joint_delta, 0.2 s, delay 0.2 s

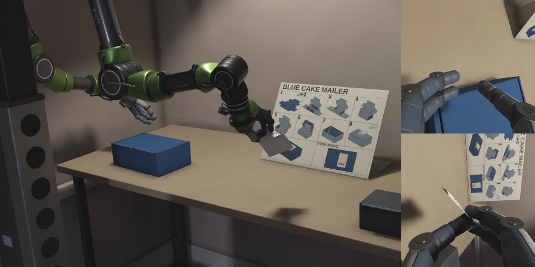R joints 82 4 96 17 -97 -79, 283 -621 1027, 84 -1 -54, 54 0 84, 0, tips 0 -3 144, 12 4 146, -12 5 145. L joints 5 6 69 75 -87 44, 541 78 931, 38 -57 -73, -33 -82 46, 24, tips 0 21 146, 12 -20 146, -12 -20 146. Torso joints 812. Base. Camera -928 -1399 1423, 74 62 -26, 62 -78 -7

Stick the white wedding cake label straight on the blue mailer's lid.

R500497506500498500500t500508496i500489494m500491496 L503499500500498499501t500500500i500500500m500500500 B501499500
